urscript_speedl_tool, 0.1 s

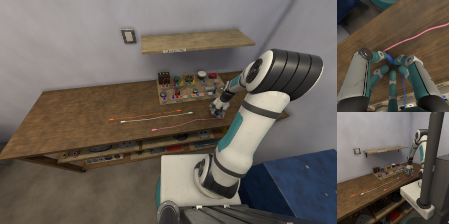R 360 694 493, -1 100 2, -28 -3 96, 38, tips 0 -37 147, 17 -6 147, 13 18 147, -13 18 147, -18 -6 147. Base. Camera 723, 0 81 58, 100 0 0

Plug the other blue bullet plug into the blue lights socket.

speedl(in_tool([0.003, -0.002, 0.027, 0.00, 0.00, 0.00]), a=5)
rq_move(193)
set_thumb([0.000, 0.000, 0.000])
set_index([0.000, 0.000, 0.000])
set_middle([0.000, 0.000, 0.000])
set_ring([0.000, 0.000, 0.000])
set_little([0.000, 0.000, 0.000])
set_base([0.000, 0.000, 0.00])
